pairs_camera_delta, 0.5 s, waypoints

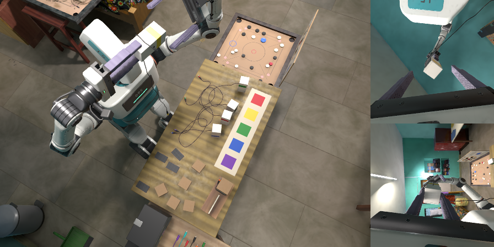R -142 -210 728, 64 -71 29, -12 28 95, 48. L -65 -296 762, -65 71 -29, 43 65 63, 127. Base. Camera 1416, -7 -32 -95

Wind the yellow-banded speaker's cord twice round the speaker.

R: position x=+0 y=-1 z=+0 rotation rx=+16.4 ry=-17.6 rz=+7.2 grip=-10 | L: position x=-7 y=+7 z=-3 rotation rx=-13.9 ry=+15.0 rz=-6.4 | base forward=+0 left=+0 turn_left=+0.0
